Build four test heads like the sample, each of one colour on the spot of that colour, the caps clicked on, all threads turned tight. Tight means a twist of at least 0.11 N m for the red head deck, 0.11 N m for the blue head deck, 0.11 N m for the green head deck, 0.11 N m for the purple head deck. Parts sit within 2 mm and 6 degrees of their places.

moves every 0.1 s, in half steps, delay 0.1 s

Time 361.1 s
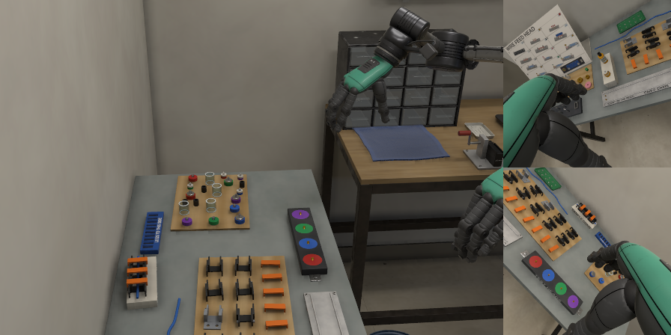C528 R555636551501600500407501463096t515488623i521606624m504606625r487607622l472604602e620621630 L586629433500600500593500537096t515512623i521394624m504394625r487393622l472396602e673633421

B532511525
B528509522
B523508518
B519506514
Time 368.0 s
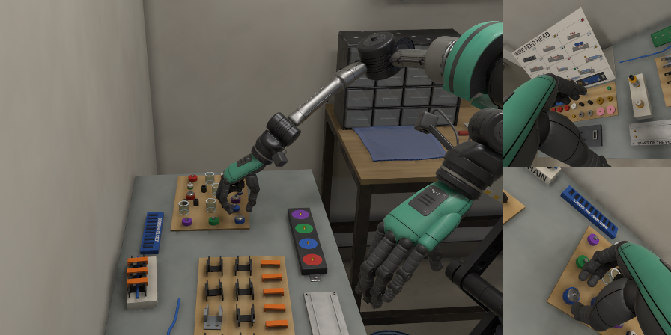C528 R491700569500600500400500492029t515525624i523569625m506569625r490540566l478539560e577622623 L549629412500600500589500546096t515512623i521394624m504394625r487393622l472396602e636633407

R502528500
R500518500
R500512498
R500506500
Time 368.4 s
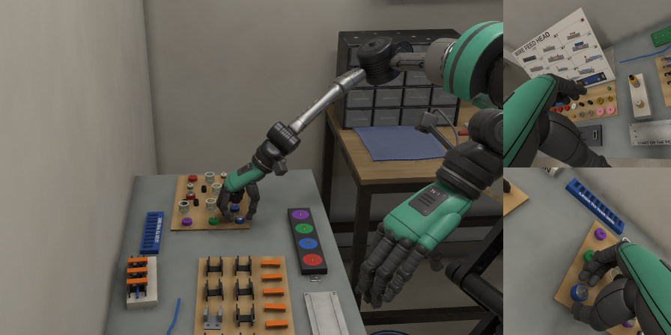C528 R491705569500600500400500492029t515525624i523569625m506569625r490540566l478539560e577624622 L549629412500600500589500546096t515512623i521394624m504394625r487393622l472396602e636633407

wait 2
Rt500503500i500499500m500498500
Rt500506500i500496500m500496500
R500498500t500501500
Ri500496500m500496500
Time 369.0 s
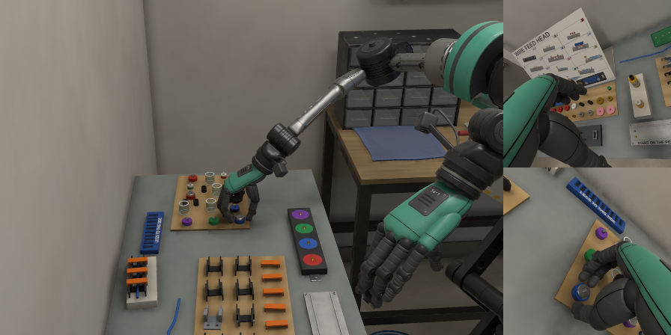C528 R491705569500600500400500492026t515526625i523567625m506567625r490540566l478539560e576625622 L549629412500600500589500546096t515512623i521394624m504394625r487393622l472396602e636633407

Ri500496501m500496501
Ri500496500m500496500
Ri500495500m500495500
Ri500498500m500495500
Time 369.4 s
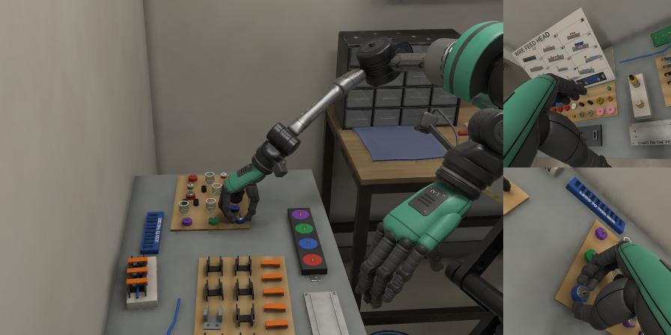C528 R491705569500600500400500492021t515526625i523563626m506562626r490540566l478539560e576625622 L549629412500600500589500546096t515512623i521394624m504394625r487393622l472396602e636633407

Rt500502500m501500500
Rt501509498i500497499m500499499r500500499l501500499
Rt501516496i499494498m500496497r500500497l501500497
Rt501517495i499493497m499493496
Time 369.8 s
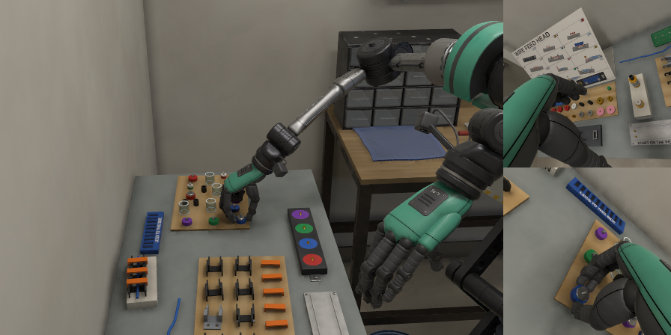C528 R491705569500600500400500492020t515526625i524561626m506560626r490540566l479539560e576625622 L549629412500600500589500546096t515512623i521394624m504394625r487393622l472396602e636633407

R500496500t501516496i498491497m500492497r500500497l501500497
R500480500r500500497
R502460500500498500500t501516496r500500497l501500498
R516442491500488500500r500500497l500500498
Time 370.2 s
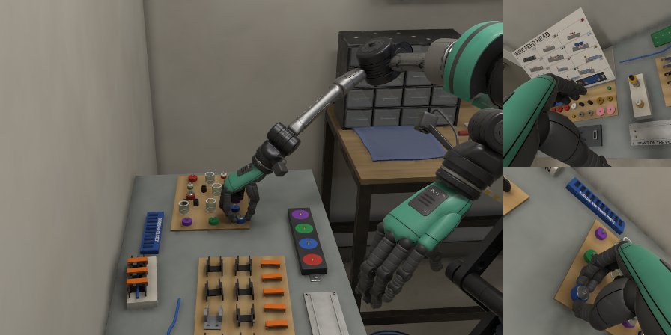C528 R491704569500600500400500492017t515528624i524561625m507559625r490540562l479539556e577624622 L549629412500600500589500546096t515512623i521394624m504394625r487393622l472396602e636633407

R533434476500476500500t502517495i499491497l500500498
R560444459500466500500i499490497r500501497l500500498
R583462444500460500500t502518495m499492496l500501498
R597484435500456500500
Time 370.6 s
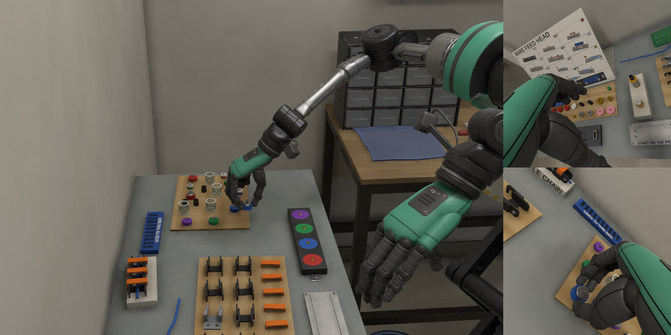C528 R497692565500600500402500478017t515528624i524561625m507559625r490540559l479539554e579616625 L549629412500600500589500546096t515512623i521394624m504394625r487393622l472396602e636633407

R599494431500454498500
R599504431500456498500r500501499l500501499
R595512433500456498500
R581522444498462498500
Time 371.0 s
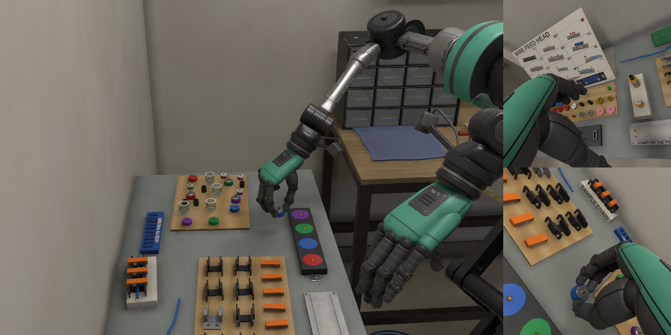C528 R516690552500600501413500450017t515528624i525561626m506559625r490541557l478541552e583609628 L549629412500600500589500546096t515512623i521394624m504394625r487393622l472396602e636633407

R564528457498468500500r499502499l500501499
R541530474500478500500
R519526485500486500500
R506516496500494498500
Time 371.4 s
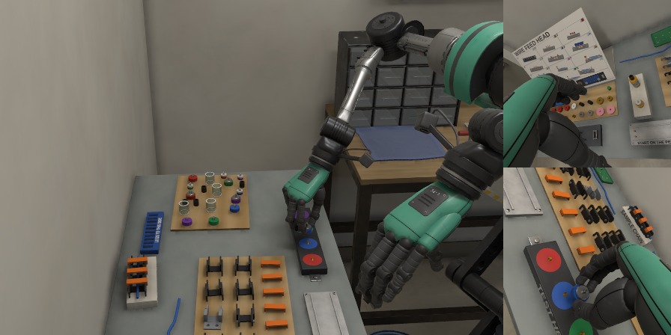C528 R529696542499600500427500432017t515528624i525561626m506559625r490543556l478542551e582611628 L549629412500600500589500546096t515512623i521394624m504394625r487393622l472396602e636633407

R502508500
hold
hold
hold
